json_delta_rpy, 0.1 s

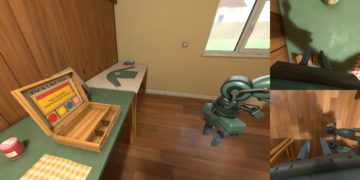R 357 -300 173, -1 1 -100, -100 0 1, 36. L 157 724 100, 4 9 -100, -42 -90 -10, 31. Base. Camera 120 -3 507, 88 -3 -46, -4 -100 0

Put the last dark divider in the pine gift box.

{"left": {"position": {"x": -12.1, "y": 19.9, "z": 0.0}, "rotation": {"roll": 0.2, "pitch": 0.0, "yaw": 3.1}}}
